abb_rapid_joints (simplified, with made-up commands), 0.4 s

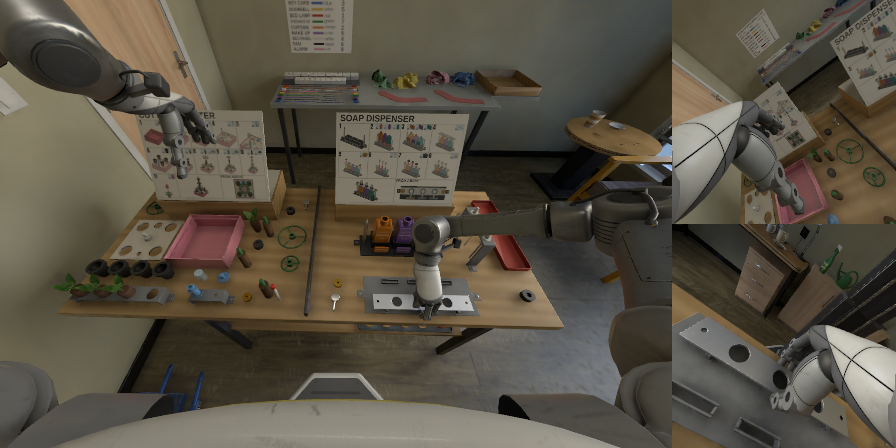R joints 61 57 -98 96 -75 76 45, 381 -257 24, 0 0 -100, -100 3 0, 40, tips 14 22 134, 25 78 135, 7 78 135, -11 43 67. L joints 61 80 -30 118 -103 89 -130, 538 285 425, 0 0 -100, -100 0 0, 104, tips 9 10 133, 25 -112 135, 6 -113 135, -11 -113 131. Torso joints 793. Base. Head 0 50. Camera 133 0 687, 64 0 -77, 0 -100 0
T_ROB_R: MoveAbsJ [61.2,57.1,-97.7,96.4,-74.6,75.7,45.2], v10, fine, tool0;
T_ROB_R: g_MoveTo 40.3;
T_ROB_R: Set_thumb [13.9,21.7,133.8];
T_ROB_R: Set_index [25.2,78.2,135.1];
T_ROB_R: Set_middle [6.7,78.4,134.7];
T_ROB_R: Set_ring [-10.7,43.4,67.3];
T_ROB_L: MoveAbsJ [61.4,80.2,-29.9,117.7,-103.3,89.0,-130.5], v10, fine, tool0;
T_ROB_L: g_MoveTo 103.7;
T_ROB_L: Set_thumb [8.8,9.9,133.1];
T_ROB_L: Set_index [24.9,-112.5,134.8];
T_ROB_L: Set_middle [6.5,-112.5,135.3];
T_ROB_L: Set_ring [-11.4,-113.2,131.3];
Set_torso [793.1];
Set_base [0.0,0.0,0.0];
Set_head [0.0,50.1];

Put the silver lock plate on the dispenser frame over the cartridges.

T_ROB_R: MoveAbsJ [61.7,57.6,-97.5,97.2,-74.3,76.1,45.7], v20, fine, tool0;
T_ROB_R: g_MoveTo 25.6;
T_ROB_R: Set_thumb [15.9,49.6,126.7];
T_ROB_R: Set_index [23.7,64.9,132.2];
T_ROB_R: Set_middle [6.4,64.2,130.8];
T_ROB_R: Set_ring [-10.7,43.9,63.3];
Set_head [0.1,50.0];
